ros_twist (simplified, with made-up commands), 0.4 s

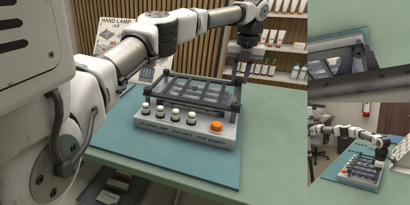R 895 -217 116, -1 0 -100, 2 -100 0, 27. Base. Camera 145 -184 394, 82 32 -48, 36 -93 1

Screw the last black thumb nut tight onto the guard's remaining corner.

twist: {linear: {x: -0.002, y: 0.000, z: 0.001}, angular: {x: 0.00, y: 0.00, z: -0.55}}
gripper: {position: 0.020}
cmd_vel: {linear: {x: 0.000, y: 0.000}, angular: {z: 0.000}}
